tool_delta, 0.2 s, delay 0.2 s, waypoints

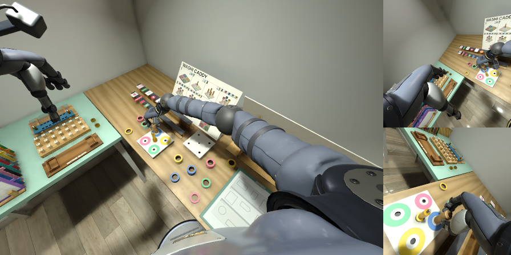R -206 645 514, 0 100 0, -96 0 29, 17, tips 15 32 123, 23 64 125, 6 64 125, -10 43 56, -22 42 51. L -307 232 264, 0 100 0, 34 0 -94, 96, tips 15 12 123, 21 -106 124, 4 -106 125, -13 -107 122, -28 -104 102. Base. Head -20 52. Camera 727, 0 79 62, 100 0 0

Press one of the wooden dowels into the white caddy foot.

R499498508501500501485t502522492i498488496m500489496r499500501l500500500 L500500500 B500500501 E501500
